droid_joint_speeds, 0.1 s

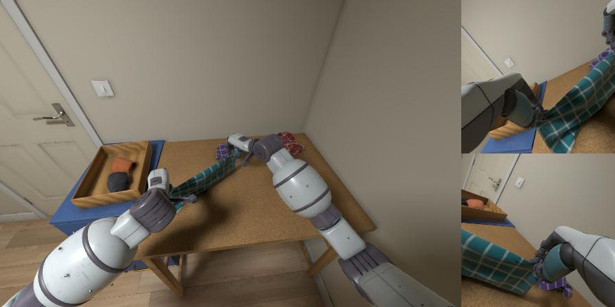R joints 43 25 -27 104 32 -56 5, 781 -77 957, 34 19 -92, 81 45 39, 0, tips 22 53 151, 31 71 154, 6 70 153. L joints 35 42 -42 132 -11 -91 67, 603 199 957, 36 13 -92, -87 -29 -39, 0, tips 20 -52 152, 28 -67 155, 5 -66 154. Torso joints 524. Base. Head -6 41. Camera 166 -8 1506, 75 -8 -66, -10 -99 0

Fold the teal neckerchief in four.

[0.22, -0.11, -0.04, -0.11, -0.01, -0.13, 0.02, 1.00, 0.000, 0.000, 0.000, 0.000, 0.000, 0.000, 0.000, 0.000, 0.000, 0.16, 0.05, 0.17, -0.06, 0.27, 0.02, -0.13, 1.00, 0.000, 0.000, 0.000, 0.000, 0.000, 0.000, 0.000, 0.000, 0.000, 0.000, 0.000, 0.000, 0.00, 0.00, 0.00]
